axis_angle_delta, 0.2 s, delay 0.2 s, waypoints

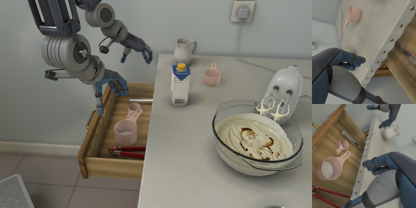R 582 -270 828, 9 -15 -98, 87 50 0, 81, tips 12 -10 103, 18 85 105, 3 89 105, -11 88 102. L 800 -71 805, 20 28 -94, -81 59 0, 81, tips 13 10 103, 18 -85 105, 3 -89 106, -11 -90 102. Camera 325 -795 1237, 50 63 -59, 79 -61 1

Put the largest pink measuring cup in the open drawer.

right position: -0.3 -0.4 0.5; rotation: 0.22 0.98 -0.02 0.1; thumb: 0.0 -0.1 0.0; index: 0.0 0.3 -0.1; middle: 0.0 0.0 0.0; ring: 0.0 0.2 0.0
left position: 0.0 0.0 0.0; rotation: -0.19 -0.14 -0.97 0.1; thumb: 0.0 0.0 0.0; index: 0.0 -0.3 -0.2; middle: 0.0 0.0 0.0; ring: 0.0 0.0 0.0
